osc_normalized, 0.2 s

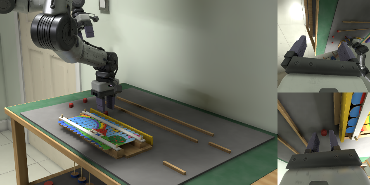R 168 -104 42, 0 0 -100, -96 -28 0, 32. L 223 329 235, 10 -38 -92, 22 -89 40, 94. Base. Camera -268 -1322 492, 41 87 -29, 91 -42 1

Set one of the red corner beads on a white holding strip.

[0.004, -0.009, -0.068, 0.000, 0.000, 0.000, 0.33, 0.000, 0.000, 0.000, 0.000, 0.000, 0.000, -1.00, 0.000, 0.000, 0.000]
